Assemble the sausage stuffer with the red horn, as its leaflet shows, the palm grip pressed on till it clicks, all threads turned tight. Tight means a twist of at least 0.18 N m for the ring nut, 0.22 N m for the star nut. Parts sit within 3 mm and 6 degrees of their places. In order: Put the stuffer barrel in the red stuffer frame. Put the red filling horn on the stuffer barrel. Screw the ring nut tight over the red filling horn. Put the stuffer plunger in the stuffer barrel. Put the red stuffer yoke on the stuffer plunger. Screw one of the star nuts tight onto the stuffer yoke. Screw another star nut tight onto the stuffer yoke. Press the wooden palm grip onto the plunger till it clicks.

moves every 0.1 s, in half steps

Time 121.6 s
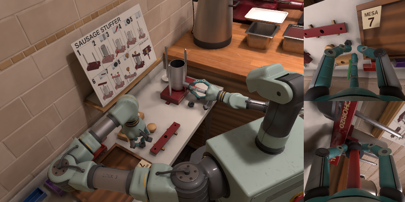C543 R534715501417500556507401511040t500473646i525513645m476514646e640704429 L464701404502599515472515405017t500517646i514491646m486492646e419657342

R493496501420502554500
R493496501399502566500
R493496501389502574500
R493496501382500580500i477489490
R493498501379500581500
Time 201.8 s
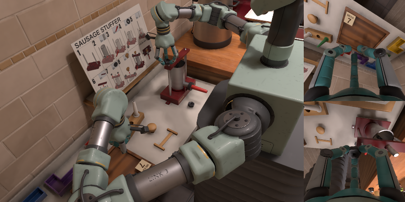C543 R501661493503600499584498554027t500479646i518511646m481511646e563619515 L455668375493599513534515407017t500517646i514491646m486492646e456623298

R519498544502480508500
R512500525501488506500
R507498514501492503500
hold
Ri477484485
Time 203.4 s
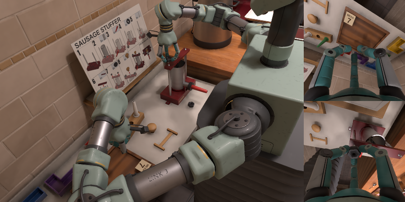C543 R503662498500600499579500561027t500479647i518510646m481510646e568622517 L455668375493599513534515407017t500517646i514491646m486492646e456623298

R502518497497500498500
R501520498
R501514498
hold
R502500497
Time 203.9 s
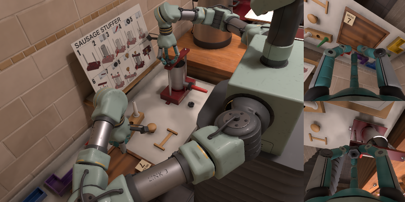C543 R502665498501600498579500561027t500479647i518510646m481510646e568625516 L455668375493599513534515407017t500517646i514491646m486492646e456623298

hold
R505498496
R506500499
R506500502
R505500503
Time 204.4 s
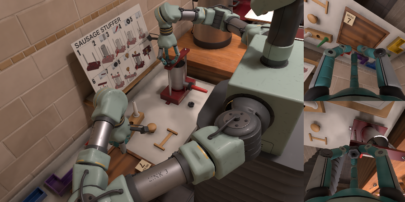C543 R503665498501600498579500561027t500478647i518510646m481510646e568625516 L455668375493599513534515407017t500517646i514491646m486492646e456623298

R503502502
R502504501
R501504498
hold
R499500497
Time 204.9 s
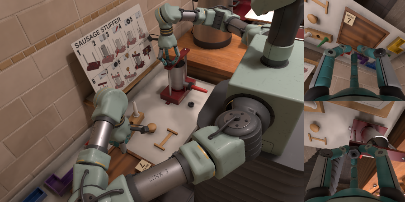C543 R503666498501600498579500561027t500479646i518510646m481511646e568626516 L455668375493599513534515407017t500517646i514491646m486492646e456623298

hold
hold
R501500498501518498500
R501500498501538498500i479483486e494498498
R501500498501570498500
R501500498501596498500
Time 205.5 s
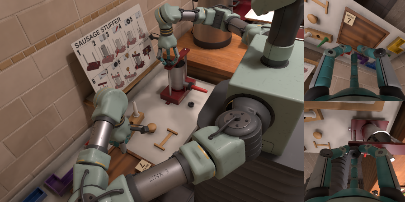C543 R503666498501600498592499539027t500479646i519510646m481511646e568625516 L455668375493599513534515407017t500517646i514491646m486492646e456623298

R502500497502620497500
R502500497502636497500
R501500496502644497500
R501500496502646497500
R499500497502646497500
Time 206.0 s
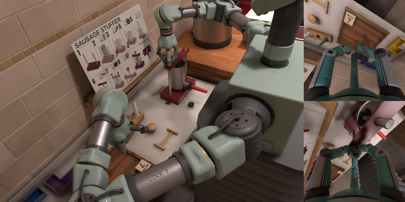C543 R503666498502600498583498444027t500479646i520509646m482512646e569616517 L455668375493599513534515407017t500517646i514491646m486492646e456623298

R499500497501646498500i476485485m521481484
R501500498501646498500
R499500497502648497500
R499500497502648497500
R499500497502648497500
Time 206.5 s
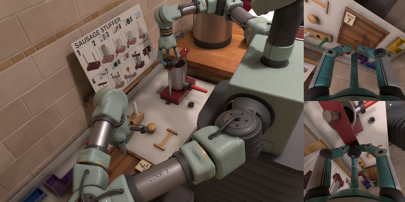C543 R503666498502600499490499401027t500479646i520509646m482511645e570608517 L455668375493599513534515407017t500517646i514491646m486492646e456623298

R499500497501646498500m520480485
R499500497501646498500
R499498497501646498500
R501500498502648497500
R500500500501648498500
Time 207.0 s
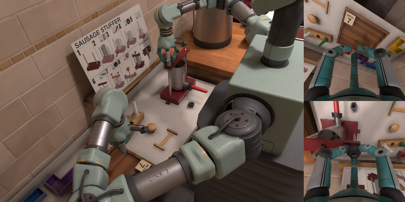C543 R503667498502600499408501462027t500478646i519509646m482510645e570600516 L455668375493599513534515407017t500517646i514491646m486492646e456623298

R500500500501646498500
R500500500501646498500i476487486m520481486
R501500498502646497500
R501500498502646497500
R503500499502644497500
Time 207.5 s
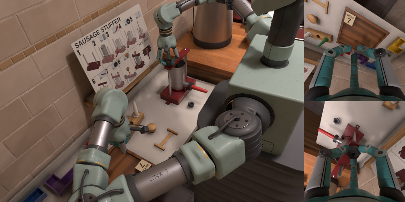C543 R502667498502600498422503563027t500478646i518510646m480509646e568591514 L455668375493599513534515407017t500517646i514491646m486492646e456623298

R503498499503632499500i479485487
R503498499503614499500e494488494
R503498499501588498500
R503500499501566498500m523483485
R503500499500544500500
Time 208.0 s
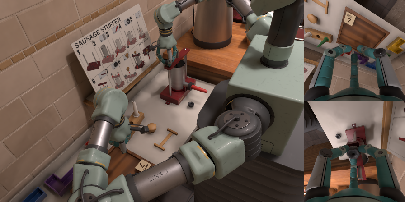C543 R502667498502600498480503598027t500478646i518510646m480509646e568587512 L455668375493599513534515407017t500517646i514491646m486492646e456623298

R502500497500526500500
R502500497500512500500
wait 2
R502498497500500500500
Ri480484487
Rt500518492i485488491m518487489
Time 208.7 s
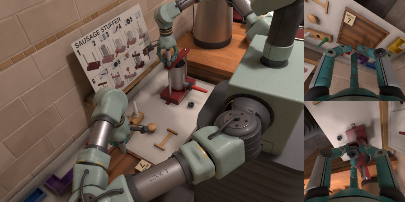C543 R503667498502600498492502600027t500478646i518510646m480509646e568586512 L455668375493599513534515407017t500517646i514491646m486492646e456623298

R502500497500494500500t500506498i495496498m506495497
R502500497500486500500t500499500i500501500m499500500
R502500497502472501500t500498500i501501500m498501500
R502500497502458501500t500497500i503501500m498501500
R504498498502432501500t500496500i504501500m497502500
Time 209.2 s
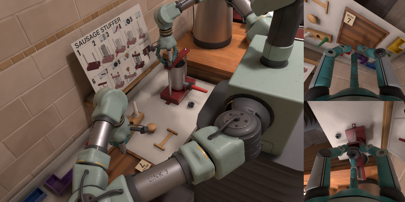C543 R502667498502600499480502598033t500475647i520512646m477511646e568587512 L455668375493599513534515407017t500517646i514491646m486492646e456623298

R504496498502406501500t500495500i506503500m496504500
R504496498501382503500
R504496498501368503500m499502500
R503496499501362503500t500499500m500501500
R503494499501360503500
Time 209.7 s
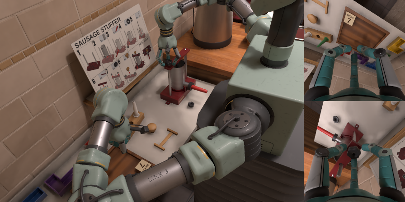C543 R503666497500600500409500542043t500470647i525515646m474514646e570594514 L455668375493599513534515407017t500517646i514491646m486492646e456623298

R504496501499360502500
R504496501500360500500
R504498498500360500500
R503496499500358500500
R503498499500358500500
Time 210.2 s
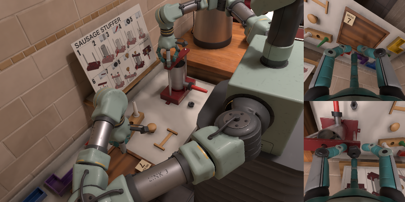C543 R503666497500600500418500443044t500470647i526515646m474515646e571602517 L455668375493599513534515407017t500517646i514491646m486492646e456623298

R503498499502360501500
R501498498502360501500
R501498498502360501500
R501498498500358500500
R504498498500358500500
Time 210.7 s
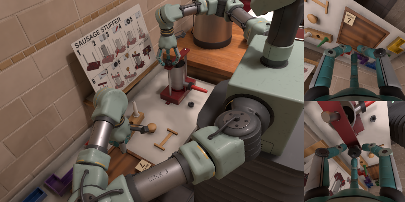C543 R503666498499600500508500400044t500470647i526515646m474515646e571610517 L455668375493599513534515407017t500517646i514491646m486492646e456623298

R504498498500360500500
R503496499502360501500
R501498498502360501500
R501498498502358501500
R502498497503358499500
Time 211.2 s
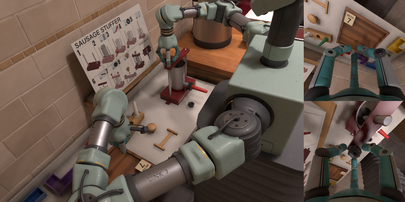C543 R503666497499600500590500457044t500470647i526515646m474515646e570617517 L455668375493599513534515407017t500517646i514491646m486492646e456623298

R503498499503362499500
R503498499500378500500
R503498499500402500500e492538494
R503496499500438500500
hold
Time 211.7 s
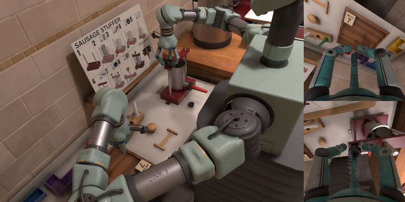C543 R503666498499600500595500530044t500470647i526515646m474515646e569624517 L455668375493599513534515407017t500517646i514491646m486492646e456623298

hold
hold
hold
R504498498t500509500i494496501m507497501
R504500498500504500500t500512500i491494501m510495501
R504500498500518500500t500512500i490494500m510494500
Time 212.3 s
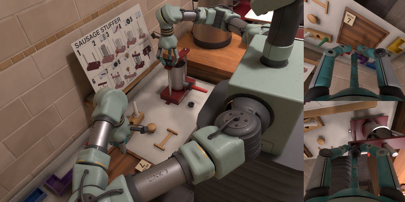C543 R503666497500600500595500531031t500477647i521512648m480512647e569625517 L455668375493599513534515407017t500517646i514491646m486492646e456623298

R503500499500538500500t500502498i497498498m503498498
R504500501500568500500t500509494i487493492m511493493
R504500501500596500500t500517490i477488486m520487487
R503498499500620500500t500515493i481491489m516489490
R504496498499634502500t500514494i482492491m515491491
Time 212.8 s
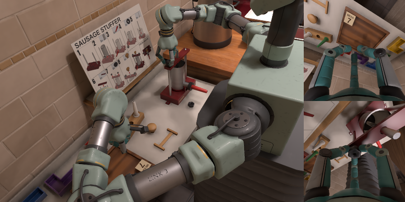C543 R503667498500600500596500471027t500478646i520510646m482511646e570620517 L455668375493599513534515407017t500517646i514491646m486492646e456623298

R504496498499642502500m515491492
R504496498499644502500t500515494i482492491m516490491
R504496498498646499500t500517492i479491489m519488489
R504496498498646499500t500519491i477489487m521487487
R502496497500646500500t500520490i476489486m522486486
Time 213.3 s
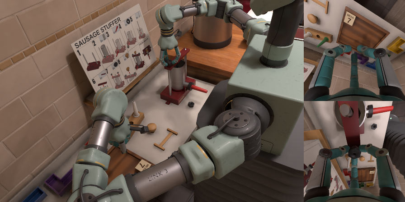C543 R503667498500600500531500405027t500478646i519510645m482511646e571612518 L455668375493599513534515407017t500517646i514491646m486492646e456623298

R502496497500646500500
R502496497500646500500
R502496497499646502500
R502496497499646502500
R502496497499646502500
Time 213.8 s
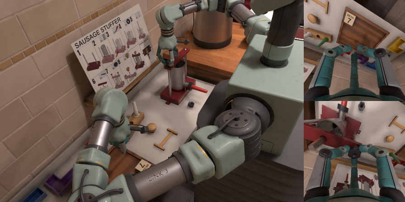C543 R503667498499600500423500436027t500479646i519510645m481511646e571604517 L455668375493599513534515407017t500517646i514491646m486492646e456623298

R502494497497646501500
R501494498497646501500
R501496498500646500500
R501496498500646500500
R501494498500646500500
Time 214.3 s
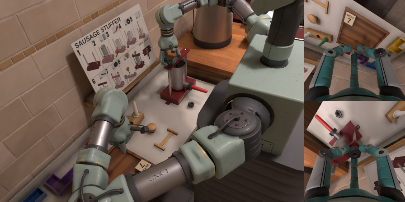C543 R503667498500600500407500537027t500479645i519510645m481511646e571596515 L455668375493599513534515407017t500517646i514491646m486492646e456623298

R501496498499646502500
R501496498499646502500
R503496499499646502500
R503496499500646500500
R503496499500644500500
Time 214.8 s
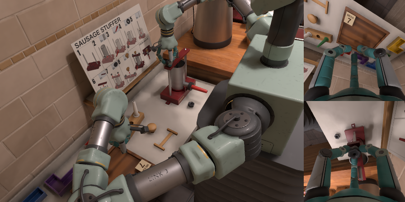C543 R503667498500600500489500599027t500479645i519510645m481511646e570587513 L455668375493599513534515407017t500517646i514491646m486492646e456623298

R503494499500626500500
R503494499500602500500
R503494499500562500500t500517492i479490489m519487489
R503496499500530500500t500513494i483493492m515490492
hold
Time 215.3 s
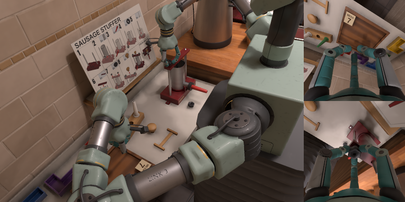C543 R503667498500600500544500590027t500479646i519511646m481511646e568581510 L455668375493599513534515407017t500517646i514491646m486492646e456623298

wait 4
R504494501
hold
hold
R506494499502496501500t500507497i491496496m508495496
R506494499502488501500t500501500i499500500m501500500
R504494501500474500500t500499500i501501500m499501500
R503496499500460500500t500498500i502501500m498502500
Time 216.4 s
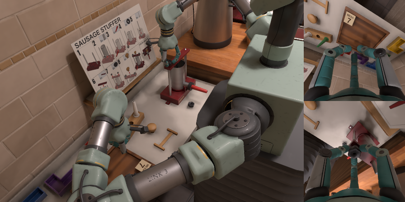C543 R503667498500600500541500591030t500477646i520511646m480511646e568582510 L454668375493599513534515407017t500517646i514491646m486492646e456623298

R503498499500432500500t500497499i503502499m497502499
R504498498500406500500t500496500i504502500m496503500
R504500498500382500500t500495500i504502500m496502500
R503498499500368500500i503502501m497502501
R503498499500360500500
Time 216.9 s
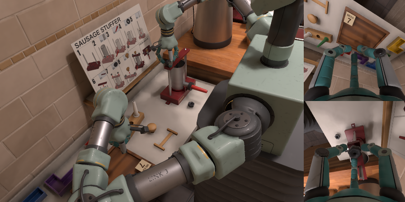C543 R503666497500600500471500596042t500471646i525514646m475514646e570588513 L455668375493599513534515407017t500517646i514491646m486492646e456623298

R503498499500356500500
R503498499500354500500
R503498499502354501500
R503498499502356501500
R503498499502356501500
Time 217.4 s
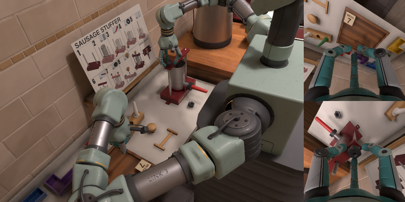C543 R503666498499600500402499521043t500470646i526515647m475515647e571597516 L455668375493599513534515407017t500517646i514491646m486492646e456623298

R501498498501356498500
R501498498501356498500
R501498498500356500500
R503498499500356500500
R503498499500354500500
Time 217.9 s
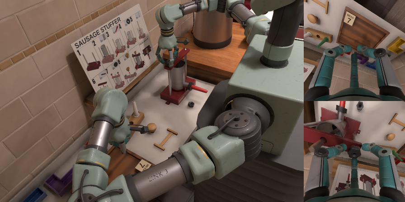C543 R503667498500600500434500425043t500470646i526515647m475515647e571605517 L455668375493599513534515407017t500517646i514491646m486492646e456623298

R504498498502354501500
R504498498502354501500
R503498499502356501500
R503496499501356498500
R501496498501356498500
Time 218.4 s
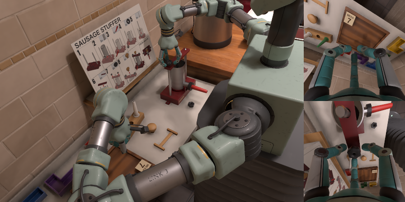C543 R503667498500600500535500406043t500470646i526515647m475515647e571613518 L455668375493599513534515407017t500517646i514491646m486492646e456623298

R501496498502354501500
R501498498500354500500
R503498499500356500500
R503498499500360500500
R503498499502376501500
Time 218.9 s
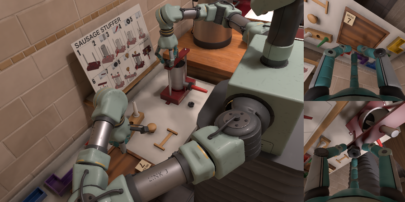C543 R503666498500600500599500486043t500470646i526515647m475515647e570620517 L455668375493599513534515407017t500517646i514491646m486492646e456623298

R504498498502400501500e492540494
R504498498500438500500
R503498499500470500500
hold
hold
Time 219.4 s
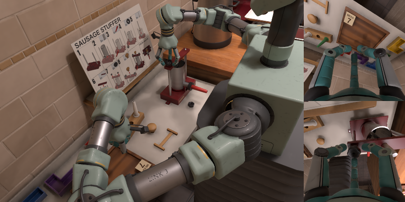C543 R503667498500600500595500532043t500470646i526515647m475515647e569625517 L455668375493599513534515407017t500517646i514491646m486492646e456623298

hold
hold
hold
R502498497
hold
hold
R501498498
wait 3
Rt500507501i493496500m507496500
Rt500511501i490494500m510494500
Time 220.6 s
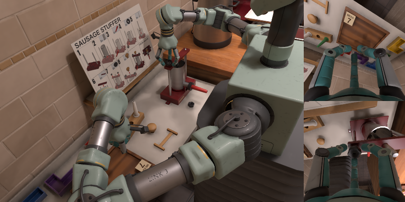C543 R503667498500600500595500531037t500473647i523513647m477513647e569625517 L455668375493599513534515407017t500517646i514491646m486492646e456623298

Rt500511500i489494500m511494500
Rt500502498i496498498m503498498
R503498499t500509495i487493492m512493493
Rt500516491i478488486m521488486
R503496499500508500500t500514493i481490489m517490490
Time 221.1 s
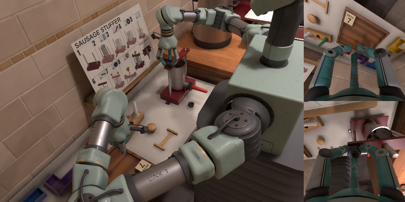C543 R503667498500600500595500531028t500478646i520511646m482510646e569625517 L455668375493599513534515407017t500517646i514491646m486492646e456623298

R503494499500526500500t500513494i482491491
R503494499500552500500
R501494498500582500500
R501494498500608500500
R503494499500628500500
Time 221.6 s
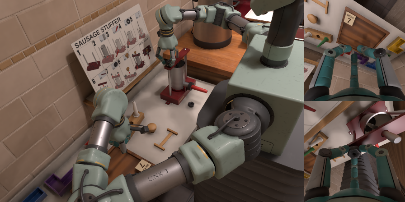C543 R503667498500600500598500481028t500478646i520510646m482511646e570621517 L455668375493599513534515407017t500517646i514491646m486492646e456623298

R503494499499640502500
R503494499502644501500
R503494499502646501500
R503494499500646500500t500515493i480490489m519489489
R503494499499646502500t500517492i477488487m522487487
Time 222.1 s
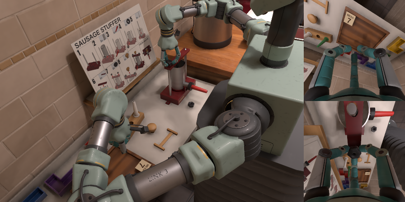C543 R503667498500600500531500405028t500478646i519510646m482511646e571613518 L455668375493599513534515407017t500517646i514491646m486492646e456623298

R503494499499646502500t500519491i475487485m524486485
R503494499500646500500
R503494499500646500500t500518491
R501494498500646500500
R501494498499646502500
